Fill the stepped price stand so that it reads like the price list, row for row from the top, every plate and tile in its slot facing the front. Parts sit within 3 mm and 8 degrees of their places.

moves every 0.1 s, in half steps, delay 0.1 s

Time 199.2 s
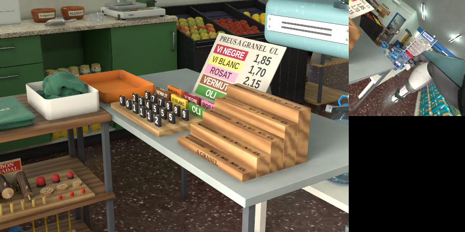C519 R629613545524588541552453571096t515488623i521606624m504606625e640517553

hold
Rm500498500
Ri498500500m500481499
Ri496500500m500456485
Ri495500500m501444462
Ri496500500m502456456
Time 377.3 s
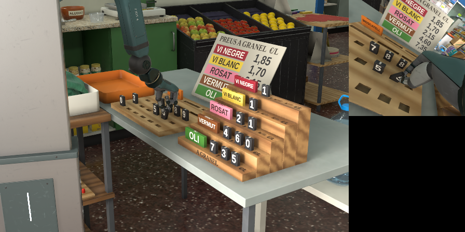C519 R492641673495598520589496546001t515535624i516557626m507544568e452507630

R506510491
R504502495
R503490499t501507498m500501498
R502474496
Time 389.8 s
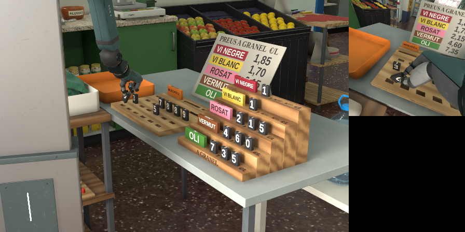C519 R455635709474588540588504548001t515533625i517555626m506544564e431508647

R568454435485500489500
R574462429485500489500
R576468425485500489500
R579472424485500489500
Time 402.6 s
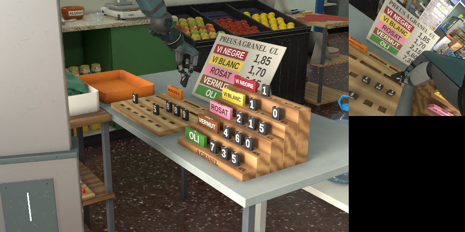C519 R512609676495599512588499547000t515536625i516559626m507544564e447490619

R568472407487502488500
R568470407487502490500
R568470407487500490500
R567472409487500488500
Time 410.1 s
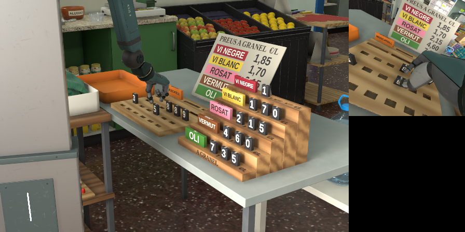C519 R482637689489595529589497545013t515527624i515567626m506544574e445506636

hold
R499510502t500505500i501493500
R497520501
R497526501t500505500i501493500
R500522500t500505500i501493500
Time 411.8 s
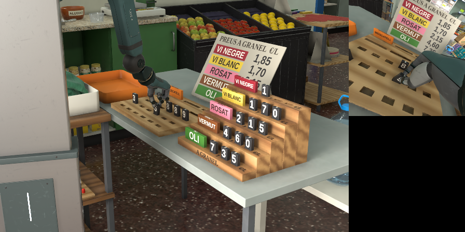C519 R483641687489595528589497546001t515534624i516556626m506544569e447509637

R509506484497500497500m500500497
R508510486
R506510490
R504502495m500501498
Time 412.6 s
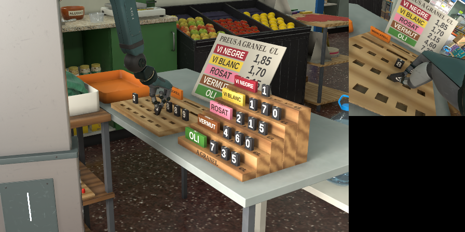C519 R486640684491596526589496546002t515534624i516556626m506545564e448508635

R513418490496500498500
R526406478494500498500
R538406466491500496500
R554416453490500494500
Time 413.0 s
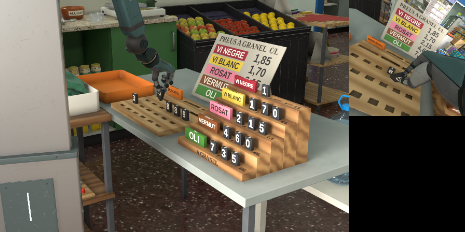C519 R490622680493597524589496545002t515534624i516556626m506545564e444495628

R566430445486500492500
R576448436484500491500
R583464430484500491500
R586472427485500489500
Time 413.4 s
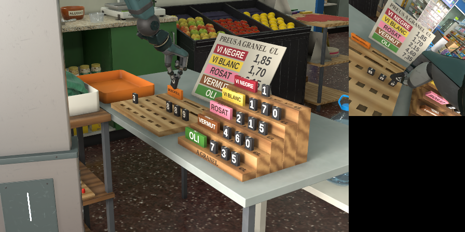C519 R503609668498599514589495546002t515534624i516556626m506545564e442485616

R587474425485500489500
R587474423485500489500
R586476423484500491500
R586476423486500492500
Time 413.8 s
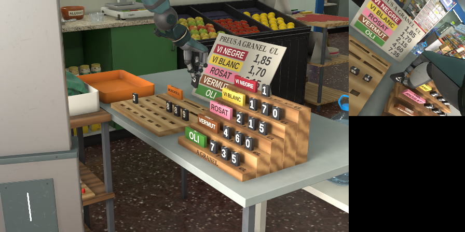C519 R521603653505600504588494547002t515534624i516556626m506545564e446484609

R586476423487500490500
R587476423487500490500
R585476424487500490500
R585476424486500492500
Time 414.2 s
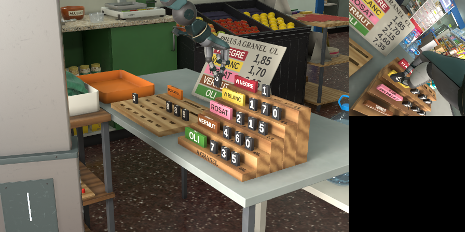C519 R539598637511599494588493547002t515534624i516556626m506545564e451485602

R586476423486500492500
R586476423489500491500
R585476424489500491500
R585476424489500491500
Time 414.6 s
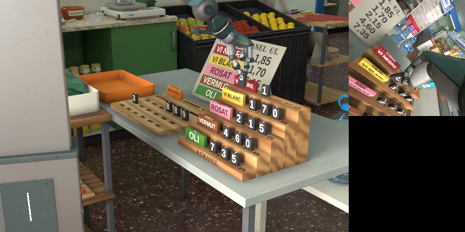C519 R557593622516598485588493548002t515534624i516556626m506545564e457489596

R586480423489500491500
R587488425489500491500
R585500429489500491500
R575524442490500494500
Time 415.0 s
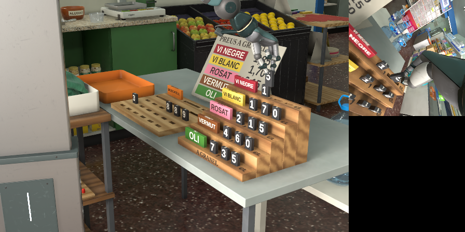C519 R575590606521595477587492549002t515534624i516556626m506545564e463495590

R558542459493500495500
R537546478
R517538494
R504522500
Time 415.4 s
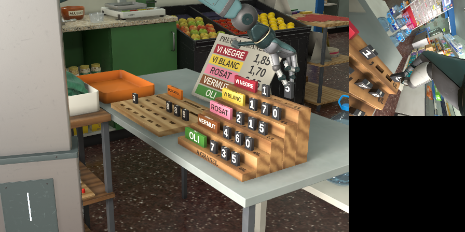C519 R585598599523593473587493549002t515534624i516556626m506545564e471508588

hold
R500500500
hold
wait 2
R499502502
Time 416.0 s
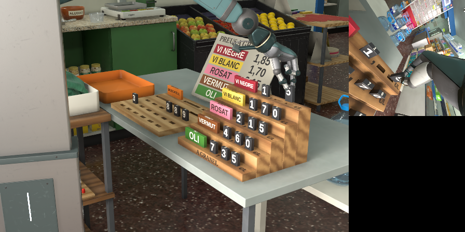C519 R586599599524593473587492549002t515534624i516556626m506545564e472510588

R501506503499498502500
R503510503498498504500
R503512503
R501512503
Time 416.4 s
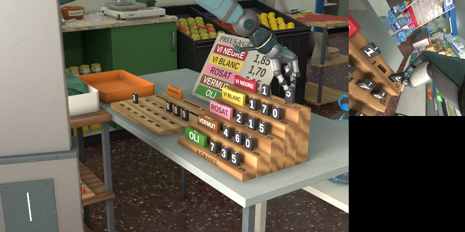C519 R586601599523593472587494549002t515534624i516556626m506545564e473511588

R500512500
R500510500
R501510498
R501512498
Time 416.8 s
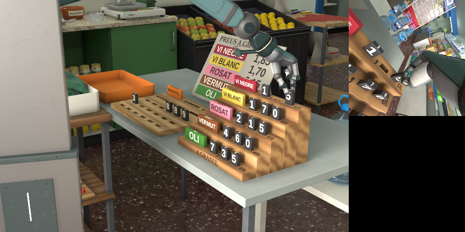C519 R586603600523593472587494549002t515534624i516556626m506545564e474513588

R501512498
R501508498
hold
hold
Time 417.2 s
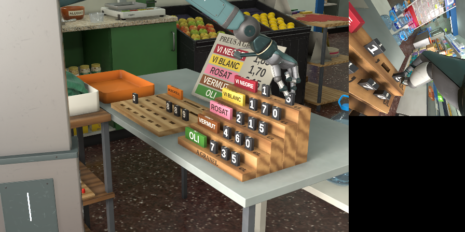C519 R587605599523593472587494549002t515534624i516556626m506545564e474514588

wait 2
R498500499t501505499i501495499
Rt500501500i500499500
R498500499t500498500i500502500
R496498498t500496500i499503500
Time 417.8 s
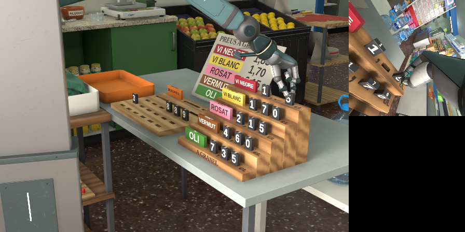C519 R586605599523593472587494549003t515534624i516557626m506545564e474514588

R496486498t500492500i499510499m500500502
R494472500t500492500i499510499
R482454508t500497500i500507499m500498505
R468442519502500501500m500499504
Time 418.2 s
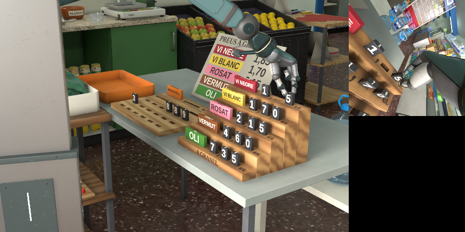C519 R586603599523593472587494549010t515528624i515562626m506545564e473512588

R448450542505500504500m500499507
R432472561510500506500i500499500
R425498573511500509500m500500505
R423516577511500509500
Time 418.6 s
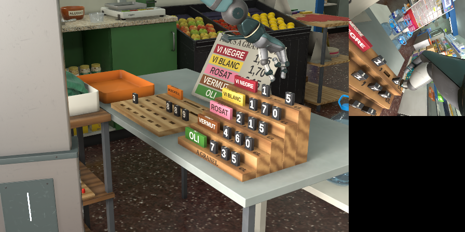C519 R578594605521594475587493550014t515527624i515567625m507544570e466499590

R424526579512500507500
R424530579512500507500
R424532579511500509500
R426532580513500510500
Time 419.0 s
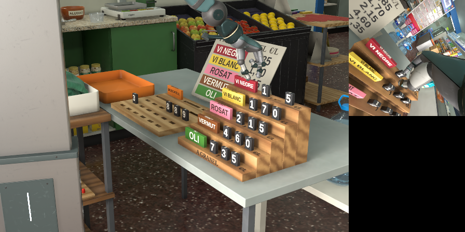C519 R560598623516597484587493549013t515527624i516566625m507544574e461493596

R426532580514502508500
R426532582514500508500
R424532581514500508500
R424532581514500508500
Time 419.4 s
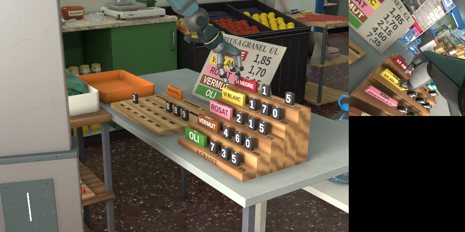C519 R546604637511599492588494548013t515527624i516566625m507544574e457492603

R426532580514500508500
R426532580513500510500
R424532581513500510500
R424532581514500508500
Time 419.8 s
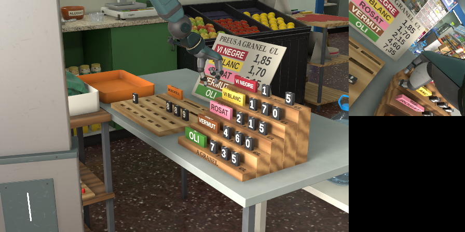C519 R529611656505600503588494547013t515527624i516566625m507544574e454492611

R424536581514500508500
R426540580513500510500
R430548575513500510500
R435558569514500508500
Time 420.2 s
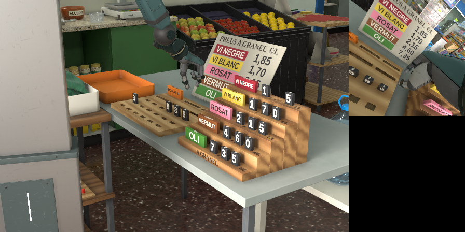C519 R514619672499599513588495547013t515527624i516566625m507544574e451495620

R448564554510500506500
R463564539507500505500
R478554521506500502500
R489542511
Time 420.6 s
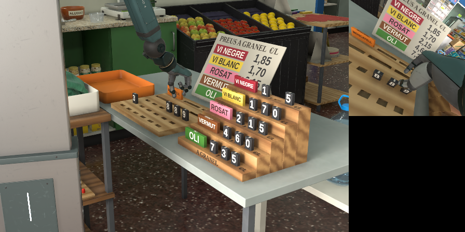C519 R504630683495598519589496546013t515527624i516566625m507544574e451504629

R496522505
hold
hold
hold
hold
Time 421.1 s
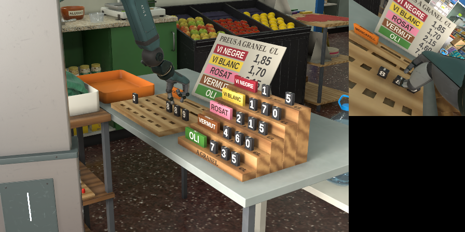C519 R502637685494598521589496546013t515527624i516566625m507544574e452509631

R500512500t500505500i500496500
R501522498
R501526498t500505500i500496500
R502522501t500505500i500496500
R500514500t500504500i500496500
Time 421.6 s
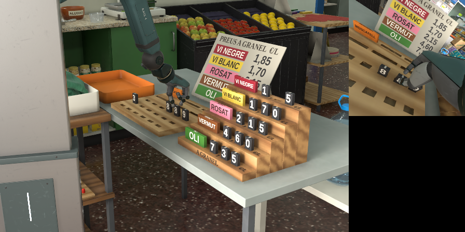C519 R502640685494598521589496546008t515531624i516563625m507544574e453512632

Rt500504500i500496500
Rt500505500i501495500
Rt500501499i500499499
Rt500505498i501495498m500500499
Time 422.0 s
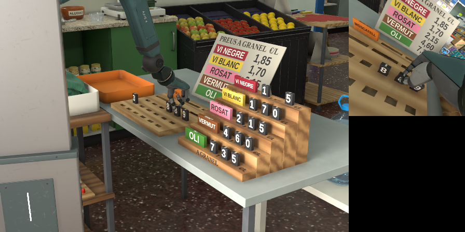C519 R502642685494598521589496546002t515535625i516559626m507544574e454513632

Rt501507497i501493497m500500497
Ri501494498
R505496493498500499500m500500497
R508492486m500500497
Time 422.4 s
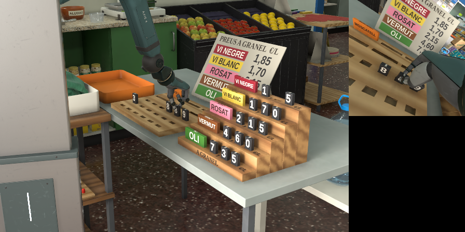C519 R502642685494598521589496546000t515536624i516559625m507544572e454513632

R512492481496500498500m500500497
R512496481
R511504483496500498500m500500497
R508508486
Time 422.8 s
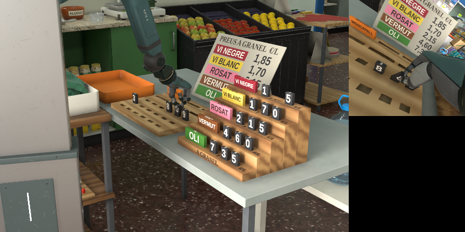C519 R504641682495598519589496546000t516536624i516559625m507544569e455512631

R502500494
R499488502m500500497
R498474504
R499462502
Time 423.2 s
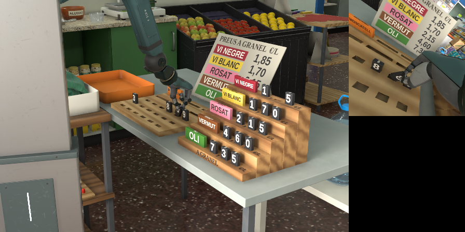C519 R505641680495598518589496546000t516536624i516559625m507544566e455511630

R503440497
R505422493
R512406487498500499500
R521400480496500498500
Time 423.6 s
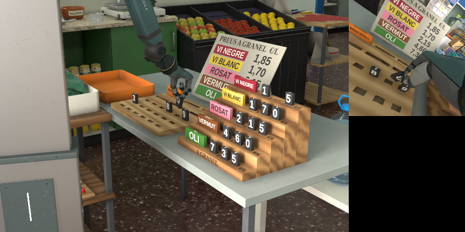C519 R505629680496598518589496546000t516536624i516559625m507544564e452502627

R533402468495500496500
R543410457491500494500
R554426447489500495500
R564440438488500493500
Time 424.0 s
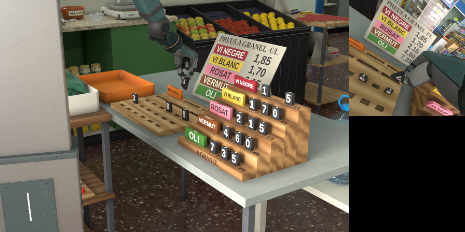C519 R511610674499599515589494546000t516536624i516559625m507544564e446489618

R572456430488500493500
R575468427486500492500
R577474423486500492500
R577474423486500492500
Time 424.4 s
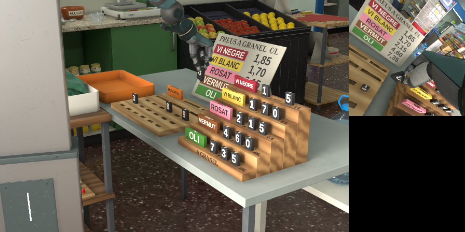C519 R526600660503600506588494547000t516536624i516559625m507544564e447485610

R577474421486500492500
R577474421489500491500
R577476423489500491500
R577474423489500491500
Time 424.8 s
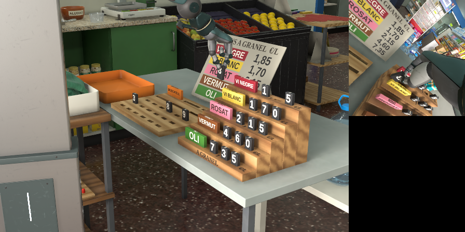C519 R541594644509600496588494547000t516536624i516559625m507544564e452486603

R577474421488500493500
R577476421488500493500
R577478421489500491500
R577484423489500491500
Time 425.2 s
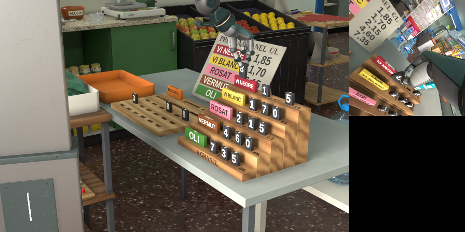C519 R557589628514598488588493548000t516536624i516559625m507544564e457489597

R576500425489500491500
R575520431490500494500
R562542450491500494500
R543556470
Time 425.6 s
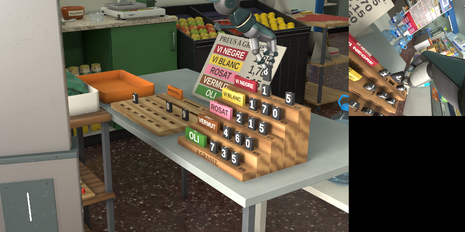C519 R573589613519596480587493548000t516536624i516559625m507544564e464497592

R522552488497500497500
R510540496
R503520499
R500506500
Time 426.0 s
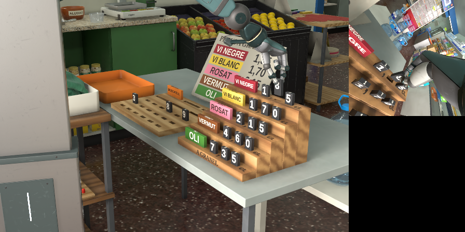C519 R580599609520595477587493548000t516536624i516559625m507544564e470506591

R500500500
hold
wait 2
R498502499
R497506501496496498500t500505499i501493498m500501499
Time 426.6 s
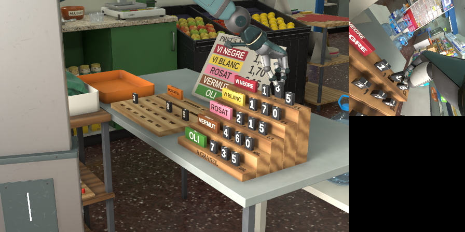C519 R580600609521595478587492548000t516536624i516559625m507544564e470506591

R497510501496494500500
R499512502
R500512500
R500512500500500500500
